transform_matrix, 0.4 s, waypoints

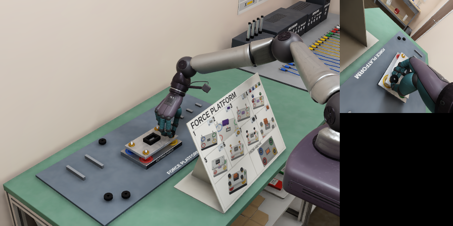R 626 10 70, 0 -1 -100, -4 100 -1, 19, tips 13 28 124, 25 62 125, 6 61 124, -10 40 62, -21 39 56. Base. Camera -165 1018 951, 53 -66 -53, -78 -62 1
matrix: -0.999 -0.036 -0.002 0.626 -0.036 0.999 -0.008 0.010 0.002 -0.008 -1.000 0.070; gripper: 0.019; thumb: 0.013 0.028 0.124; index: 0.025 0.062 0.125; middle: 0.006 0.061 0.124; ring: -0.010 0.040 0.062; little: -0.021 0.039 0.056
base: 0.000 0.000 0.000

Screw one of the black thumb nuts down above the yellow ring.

matrix: -0.798 0.603 0.002 0.626 0.603 0.798 0.000 0.010 -0.002 0.001 -1.000 0.070; gripper: 0.004; thumb: 0.018 0.055 0.114; index: 0.022 0.048 0.120; middle: 0.005 0.048 0.119; ring: -0.010 0.040 0.059; little: -0.021 0.039 0.053
